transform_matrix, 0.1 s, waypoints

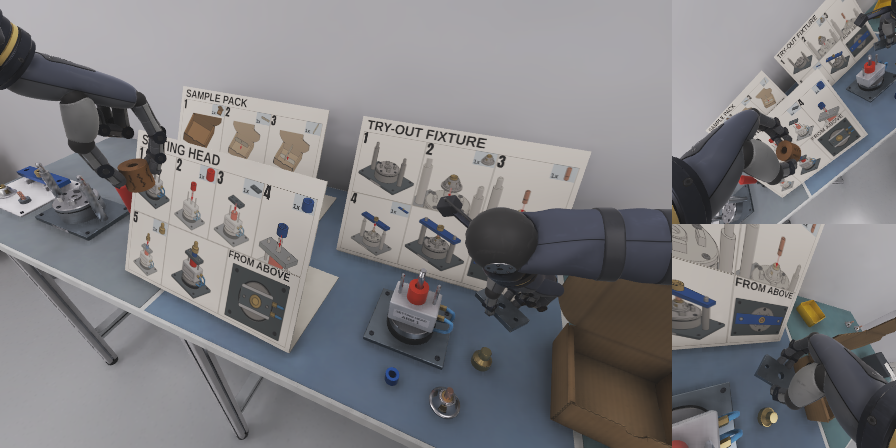R 480 -247 90, 0 0 -100, 48 -88 0, 33, tips 15 23 124, 23 71 125, 6 71 125, -10 42 57, -22 42 51. L 465 270 332, 0 0 -100, -86 51 0, 25, tips 15 -25 124, 24 -65 125, 6 -66 125, -10 -43 56, -22 -42 51. Base. Camera 135 5 532, 77 5 -64, 6 -100 0
right matrix: 0.879 0.476 0.005 0.480 0.476 -0.879 -0.002 -0.247 0.003 0.004 -1.000 0.090; gripper: 0.033; thumb: 0.015 0.023 0.124; index: 0.023 0.071 0.125; middle: 0.006 0.071 0.125; ring: -0.010 0.042 0.057; little: -0.022 0.042 0.051
left matrix: -0.512 -0.859 -0.003 0.465 -0.859 0.512 0.000 0.270 0.001 0.003 -1.000 0.332; gripper: 0.025; thumb: 0.015 -0.025 0.124; index: 0.024 -0.065 0.125; middle: 0.006 -0.066 0.125; ring: -0.010 -0.043 0.056; little: -0.022 -0.042 0.051
base: 0.000 0.000 0.000

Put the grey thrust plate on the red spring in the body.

right matrix: 0.799 0.601 0.005 0.481 0.601 -0.799 -0.002 -0.224 0.003 0.004 -1.000 0.128; gripper: 0.018; thumb: 0.016 0.039 0.120; index: 0.023 0.063 0.123; middle: 0.006 0.063 0.122; ring: -0.010 0.041 0.057; little: -0.021 0.042 0.050
left matrix: -0.510 -0.860 -0.004 0.465 -0.860 0.510 0.003 0.270 0.000 0.005 -1.000 0.332; gripper: 0.010; thumb: 0.017 -0.038 0.121; index: 0.022 -0.059 0.123; middle: 0.006 -0.061 0.123
